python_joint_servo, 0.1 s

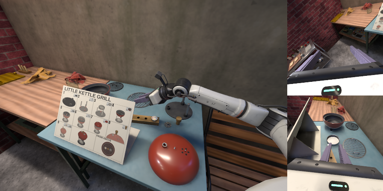R joints 46 62 -46 106 -117 44 13, 617 -250 155, 73 38 -56, 45 -89 -1, 30. L joints 155 -6 55 130 -106 -97 38, 188 527 435, 80 33 -50, 15 -92 -37, 128. Torso joints 378. Base. Head -27 34. Camera 149 -40 526, 74 -38 -56, -45 -89 0
right.servo_j([0.810, 1.075, -0.810, 1.857, -2.049, 0.760, 0.224])
right.gripper.move(0.030)
left.servo_j([2.698, -0.103, 0.966, 2.274, -1.858, -1.689, 0.656])
left.gripper.move(0.128)
torso.move(0.378)
base.move(0.000, 0.000, 0.000)
head.move(-0.470, 0.593)

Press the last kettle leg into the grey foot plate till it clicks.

right.servo_j([0.965, 0.978, -0.862, 1.758, -1.924, 0.948, 0.056])
left.servo_j([2.699, -0.103, 0.967, 2.274, -1.858, -1.690, 0.657])
